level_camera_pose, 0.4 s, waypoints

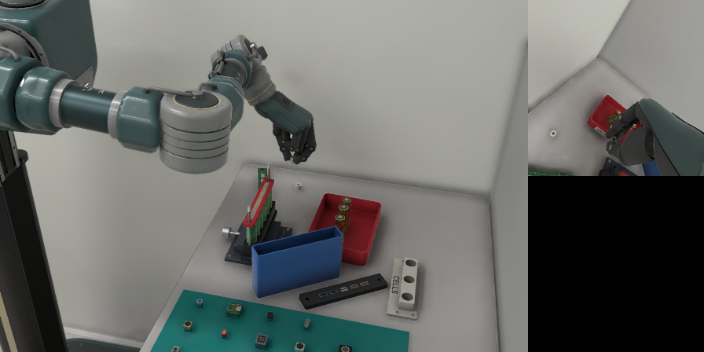R 59 630 1069, 2 100 0, 97 -2 -25, 2, tips 15 38 125, 24 53 126, 6 57 125, -10 41 57, -21 40 52. Base. Camera 1568, 0 54 84, 100 0 0
R515657517502600500597498475002t500500500i500500500m500500500r500500500l500500500 B500500500

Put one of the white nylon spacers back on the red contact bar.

R505648497502600500597498475000t501510497i499495498m500495498r499502498l500502498
